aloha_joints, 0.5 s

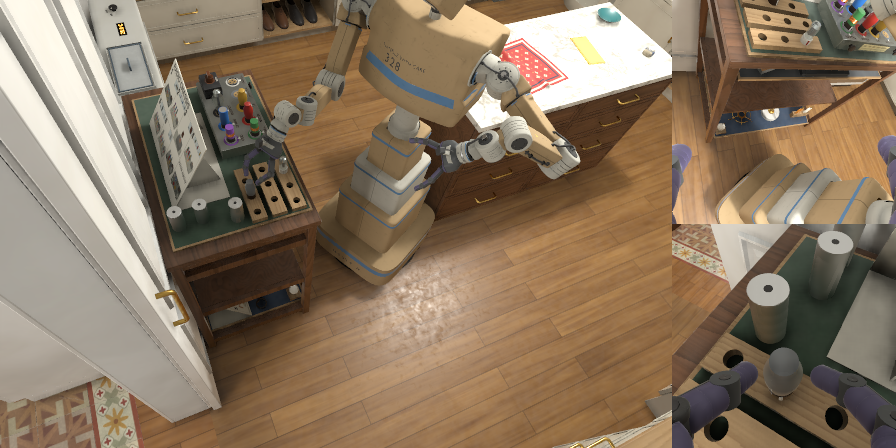R joints 41 -11 -10 69 29 -64 74, 652 -189 1002, 71 -1 -70, -1 -100 0, 36, tips 0 -27 146, 0 26 146. L joints 55 68 -28 129 -73 18 -150, 355 223 1148, 26 -69 -67, -61 -66 44, 126, tips 0 75 146, 0 -74 147. Torso joints 589. Base. Camera 1260 525 2224, -45 -28 -85, -63 77 8
[0.958, 1.187, -0.485, 2.248, -1.269, 0.310, -2.619, 1.00, 0.000, 0.075, 0.146, 0.000, -0.074, 0.147, 0.713, -0.194, -0.179, 1.211, 0.502, -1.111, 1.284, 0.29, 0.000, -0.027, 0.146, 0.000, 0.026, 0.146, 0.589, 0.000, 0.000, 0.000]

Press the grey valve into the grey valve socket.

[0.957, 1.188, -0.484, 2.249, -1.268, 0.311, -2.618, 1.00, 0.000, 0.075, 0.146, 0.000, -0.074, 0.147, 0.752, -0.208, -0.116, 1.097, 0.429, -1.039, 1.299, 0.15, 0.000, -0.016, 0.146, 0.000, 0.018, 0.146, 0.589, 0.000, 0.000, 0.000]
